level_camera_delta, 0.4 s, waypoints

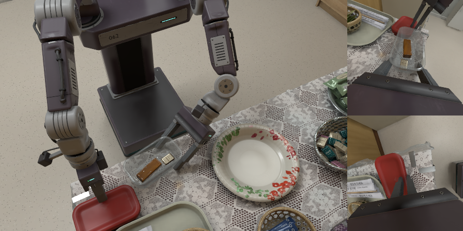R -197 767 288, 11 97 -23, -42 26 87, 12. L -17 777 410, -61 64 -47, -61 0 79, 77. Camera 796, 0 81 58, 100 0 0

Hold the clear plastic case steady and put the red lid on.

R489462494500500500496 L500500500500500500495
